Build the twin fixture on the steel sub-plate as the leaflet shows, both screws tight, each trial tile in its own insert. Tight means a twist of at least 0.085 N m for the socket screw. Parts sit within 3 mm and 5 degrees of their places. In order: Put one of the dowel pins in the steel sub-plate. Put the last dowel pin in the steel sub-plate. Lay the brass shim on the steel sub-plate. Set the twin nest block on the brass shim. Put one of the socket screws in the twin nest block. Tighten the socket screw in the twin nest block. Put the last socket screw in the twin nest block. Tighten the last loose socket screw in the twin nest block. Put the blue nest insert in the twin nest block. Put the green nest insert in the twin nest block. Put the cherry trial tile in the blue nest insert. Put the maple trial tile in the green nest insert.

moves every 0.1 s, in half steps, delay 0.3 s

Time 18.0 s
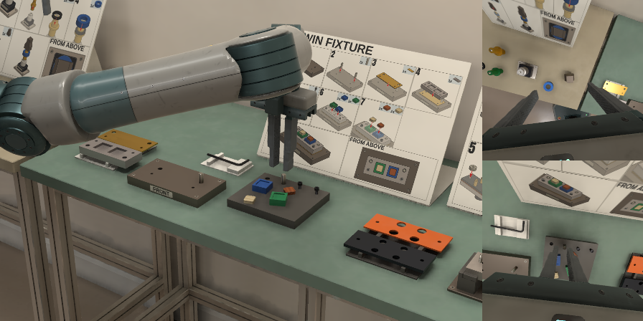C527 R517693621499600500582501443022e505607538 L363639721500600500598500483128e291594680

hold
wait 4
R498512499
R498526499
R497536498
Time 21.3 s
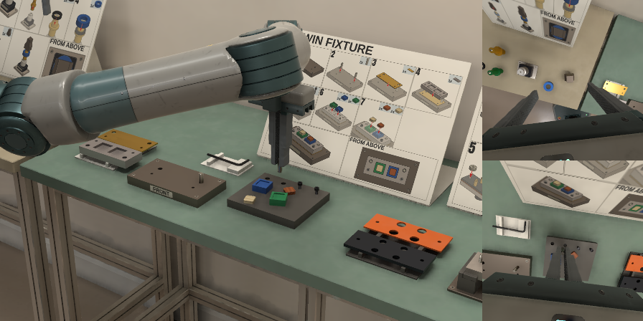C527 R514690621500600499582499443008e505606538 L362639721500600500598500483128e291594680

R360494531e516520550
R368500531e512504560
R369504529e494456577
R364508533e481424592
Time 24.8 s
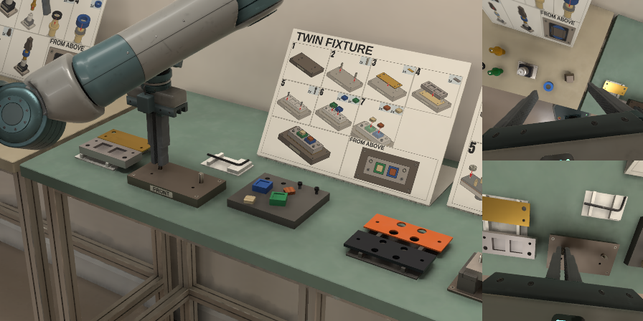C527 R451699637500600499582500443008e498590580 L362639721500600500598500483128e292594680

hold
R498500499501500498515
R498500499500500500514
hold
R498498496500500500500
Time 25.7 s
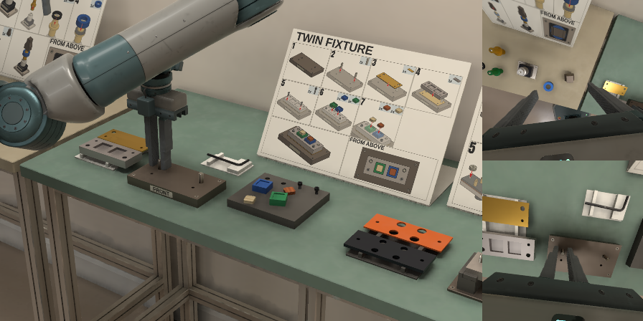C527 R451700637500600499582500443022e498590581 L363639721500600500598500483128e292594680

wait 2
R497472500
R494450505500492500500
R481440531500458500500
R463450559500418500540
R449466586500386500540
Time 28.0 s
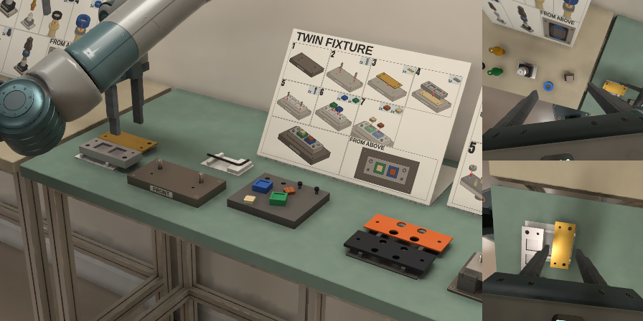C527 R429695676500600500557500582068e480589620 L363639721500600500598500483128e292594680

hold
R497508498500498500500
R495520497
R496530495
R498534496
R497532498
R498526499
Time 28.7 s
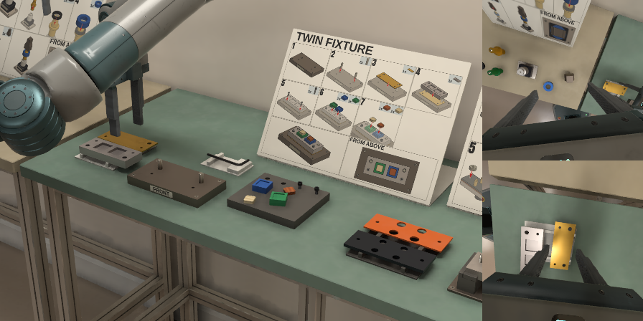C527 R429697676500600500557500582068e480590620 L363639721500600500598500483128e292594680

R498516499
R498508499
hold
hold
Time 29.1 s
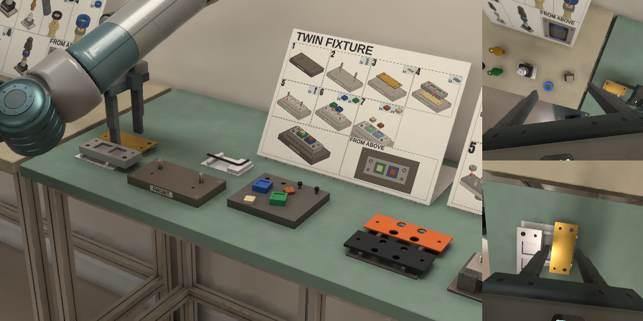C527 R428702676500600500557500583068e479592623 L363639721500600500598500483128e292594680

hold
R498498499500500500460
R498498499500500500460
R498498499500500500460
R498498499501500498490
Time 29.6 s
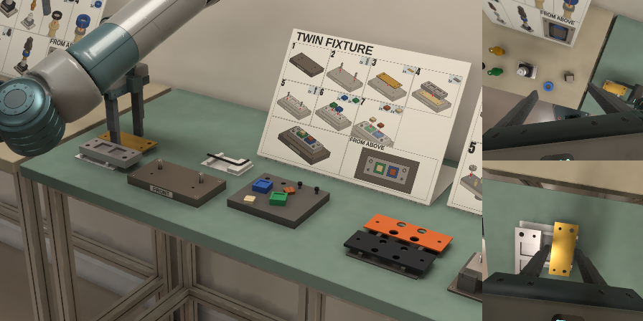C527 R428704676500600500556500583068e479593623 L363639721500600500598500483128e292594680

R497498498501500498490
R497498498500500500490
hold
R498498499500500500500
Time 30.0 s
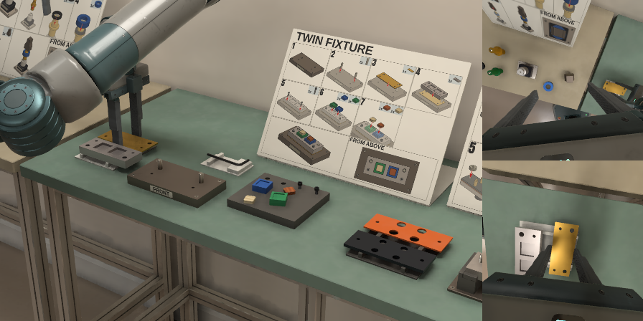C527 R429704676500600500556500583055e479593623 L363639721500600500598500483128e292594680

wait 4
R498472499
R501448496
R512428476
R526426452e537480433
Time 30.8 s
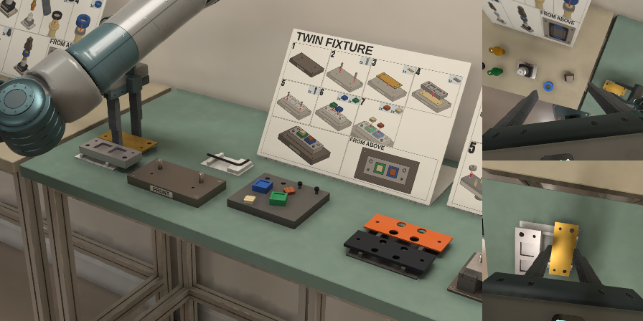C527 R428704676500600500556500583055e479593623 L363639721500600500598500483128e292594680

R546440422
R563460398
R575478381
R577488374
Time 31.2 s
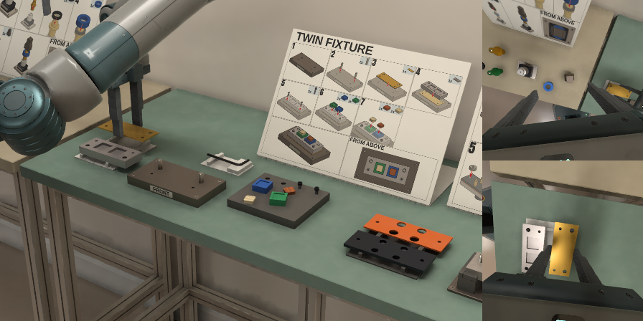C527 R430695673500600500556500583055e482589617 L363639721500600500598500483128e292594680

R579494372
R579498372
R578504374e570600346
R574510378
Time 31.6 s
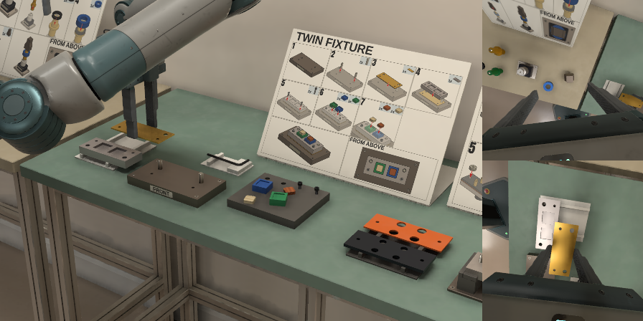C527 R442690656500600501556500583055e494591596 L363639721500600500598500483128e292594680

R560518398
R546522422
R526518452
hold
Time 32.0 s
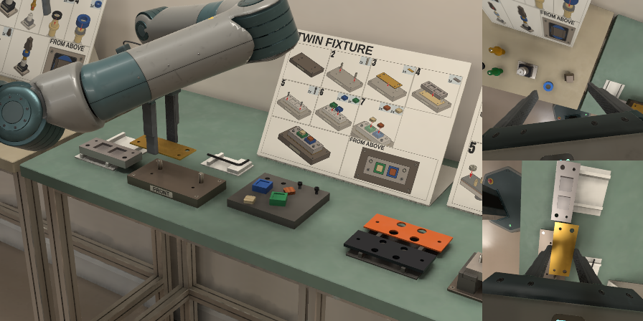C527 R455690636500600501556499583055e506606570 L363639721500600500598500483128e292594680

hold
hold
hold
hold
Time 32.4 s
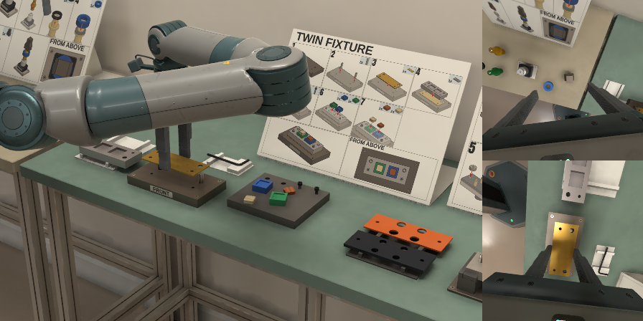C527 R461694627500600501556500583055e510621558 L363639721500600500598500483128e292594680

hold
hold
hold
R497504498
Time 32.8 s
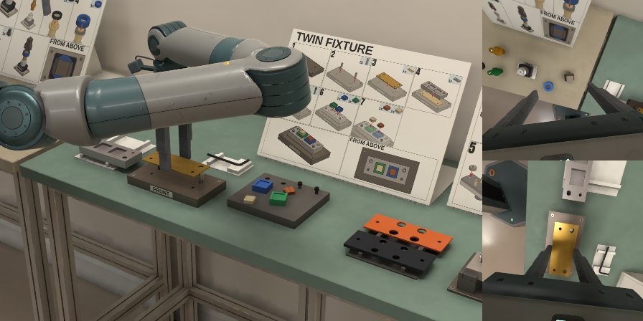C527 R461694626500600500556500583055e510621557 L363639721500600500598500483128e292594680

R498514496500502500500
R498520496
R500518497
R498510499
hold
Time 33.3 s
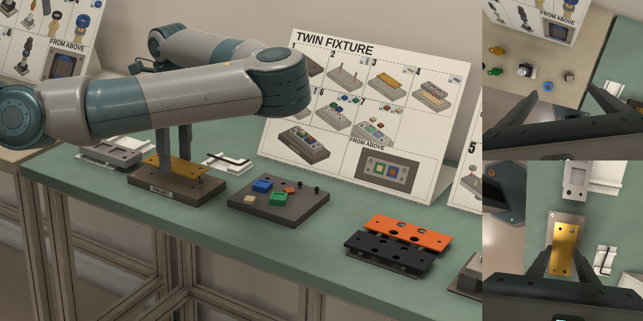C527 R461695626500600500557500582055e510622558 L363639721500600500598500483128e292594680

hold
hold
R498508499
R498518499
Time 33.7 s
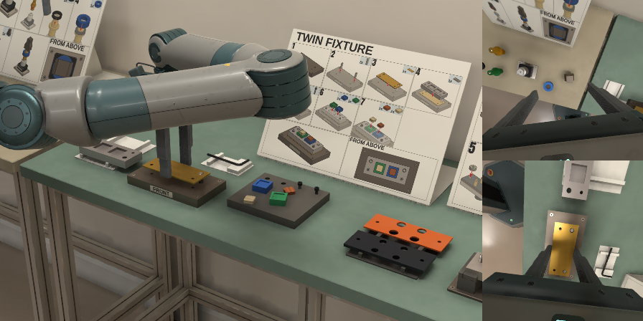C527 R461698626500600500557500582055e511622558 L363639721500600500598500483128e292594680

R500524497
R498522496
R497514498
hold
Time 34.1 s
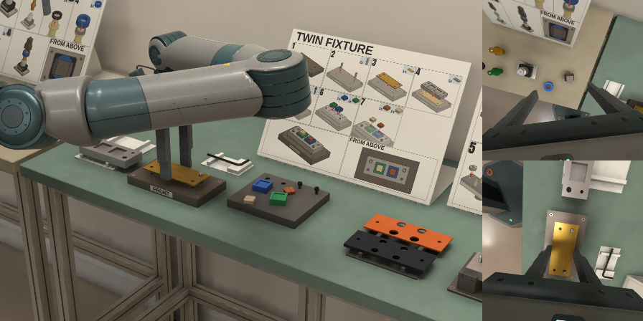C527 R461699626500600500557500582055e511622558 L363639721500600500598500483128e292594680

hold
hold
R498500499500500500515
R498500499500500500509
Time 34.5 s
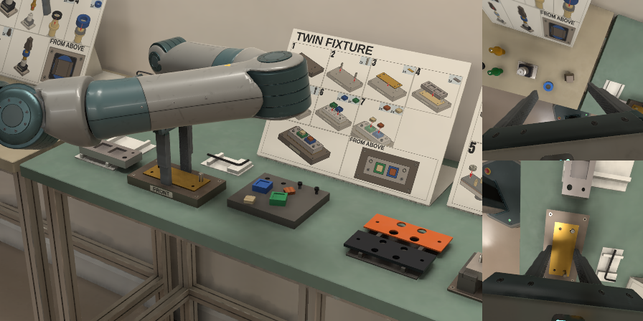C527 R461702626500600500557500582055e511623558 L363639721500600500598500483128e292594680

hold
hold
hold
hold
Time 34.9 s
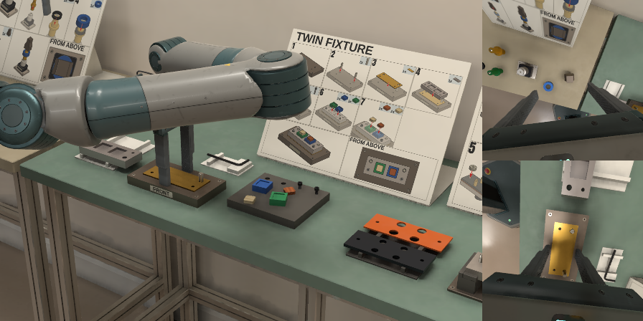C527 R461702626500600500557500582064e511623558 L363639721500600500598500483128e292594680

R498476496
R493452500
R472434519
R445436539e474382575
R416452563e455356622
R394470577500500500504e438360652
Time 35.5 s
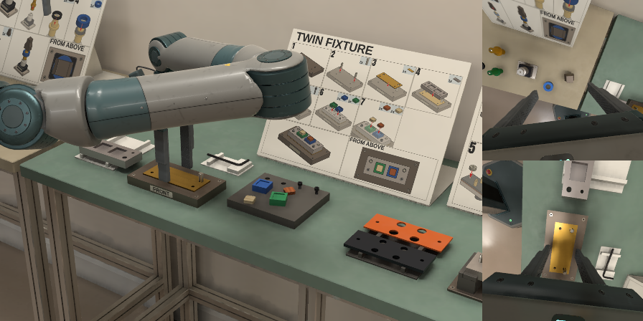C527 R461698626500600500557500582064e511623558 L363639721500600500598500483128e292594680

R383486586e425378668
R378496590e416402671
R376506588
R379514584
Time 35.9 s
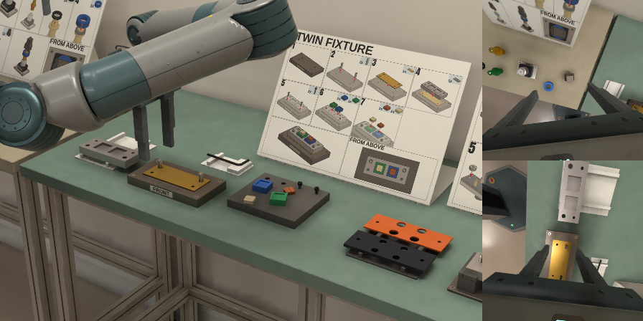C527 R448691636501600500557500582068e505602574 L362639721500600500598500483128e292594680

R399524570
R423528553
R454522531
hold
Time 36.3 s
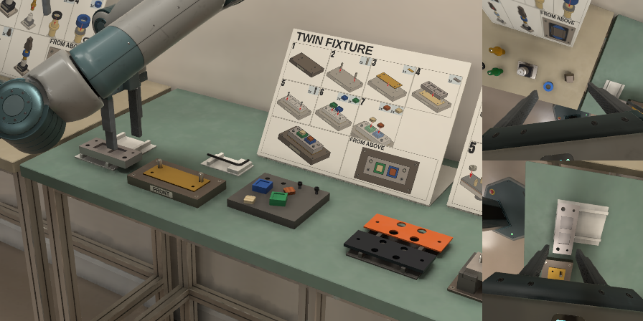C527 R429692650501600499557500582068e490587601 L363639721500600500598500483128e292594680

hold
hold
hold
hold
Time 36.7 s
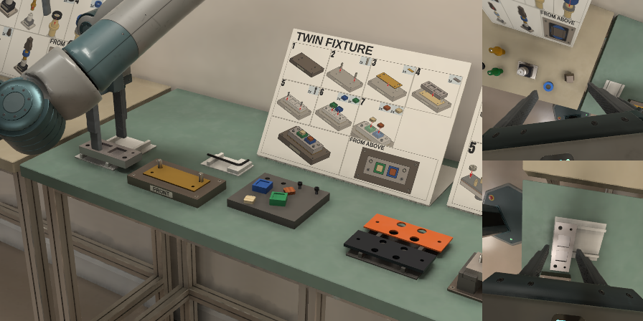C527 R422695656500600500557500582068e481585614 L363639721500600500598500483128e292594680

hold
hold
hold
R498514499500498500500
R498528499
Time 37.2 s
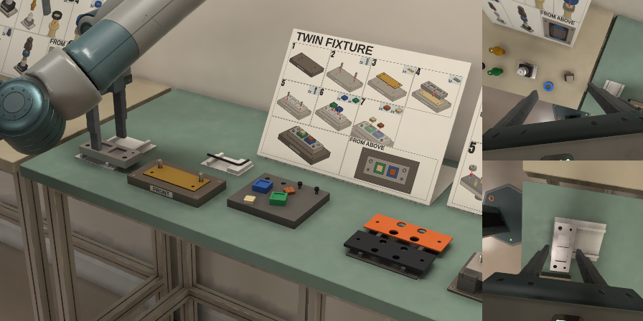C527 R422695656500600500557500582068e482585613 L363639721500600500598500483128e292594680

R498538499
R498536499
R500524497
hold
hold
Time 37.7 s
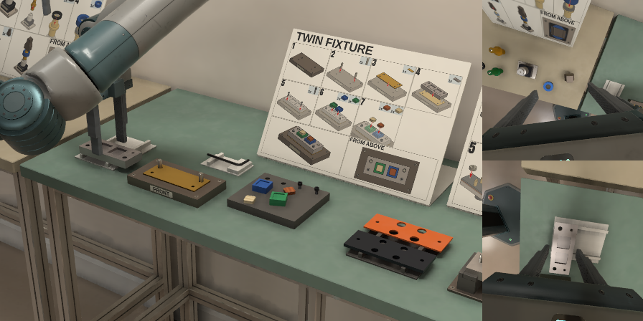C527 R422699656500600500557500582068e481587615 L363639721500600500598500483128e292594680

hold
R497498498500500500460
R497498498500500500460
R498498499500500500460
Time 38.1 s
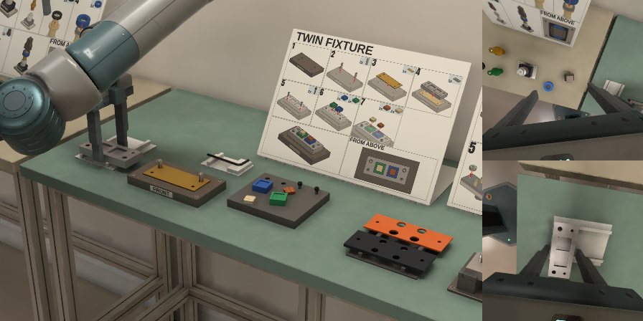C527 R422702656500600500557500582068e481588617 L363639721500600500598500483128e292594680

R498498499500500500490
R498498499500500500490
R498498499500500500490
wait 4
R498474499e504496491
R500448497500504500500e505484476
R507430493500528500500e510472458
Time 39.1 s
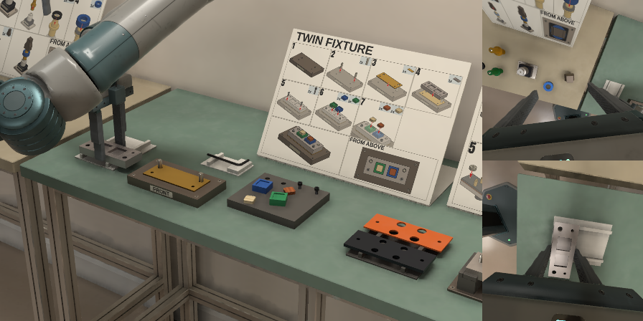C527 R422702656500600500557500582056e481588617 L363639721500600500598500483128e292594680

R518428481500558500500e511466446
R532444472500594500500e514468439
R543462464500618500500e516474436
R548478460500632500500e516478436
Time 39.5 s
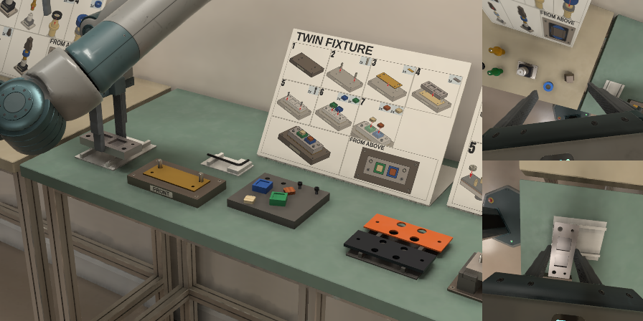C527 R423695655500600500563500578056e482586613 L363639721500600500598500483128e292594680

R551484460498638499500e517480438
R552488458498640499500e514482439
R553490457498640499500e512484438
R553492457500640497500e512484438
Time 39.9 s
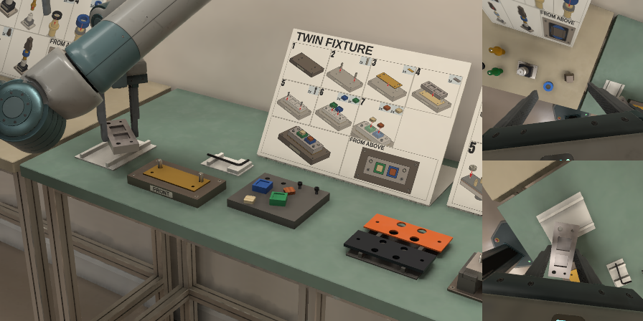C527 R430690650499600500597501524056e486581602 L363639721500600500598500483128e292594680

R553494457501640498500e511486436
R554494455500642500500
R554496455500642500500
R555498453498642499500
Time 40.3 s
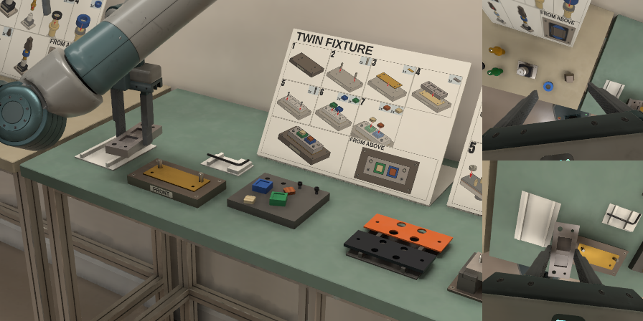C527 R439689643500600500585500448056e488578591 L363639721500600500598500483128e292594680

R556500452498640499500
R560502450498640499500
R563506449498634499500
R558512453500608497500
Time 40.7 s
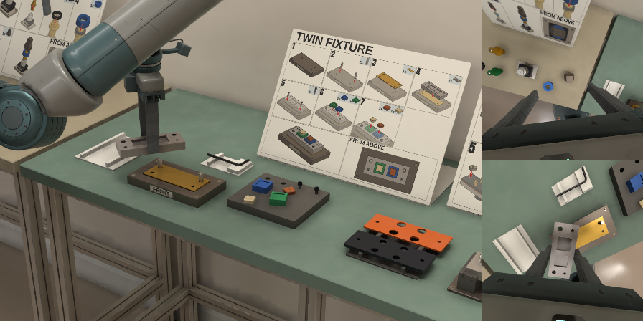C527 R448689636499600500522500403056e490576579 L363639721500600500598500483128e292594680

R549518459500576497500
R530514472500542497500
hold
R505500493
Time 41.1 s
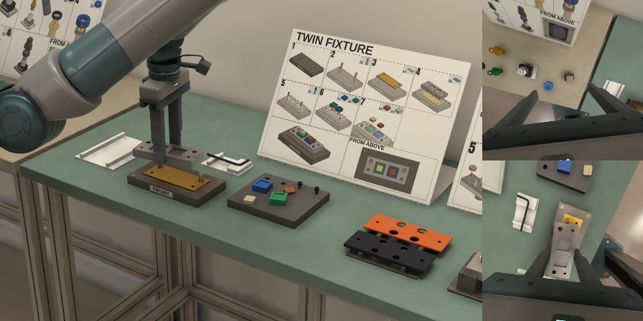C527 R458691629499600500454500411056e490574568 L363639721500600500598500483128e292594680

hold
hold
hold
hold
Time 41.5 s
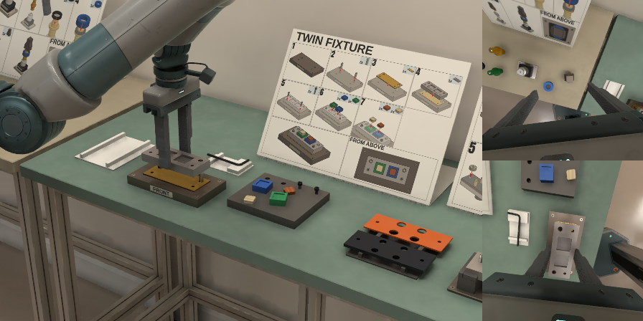C527 R461693626500600500443500418056e490573565 L363639721500600500598500483128e292594680

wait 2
R496504499
R496512499
R497516498
R497516498
hold
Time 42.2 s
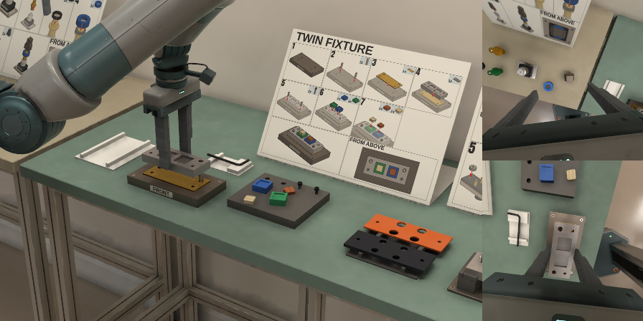C527 R461693626500600500443500418056e490574565 L363639721500600500598500483128e292594680

hold
hold
hold
R498506499
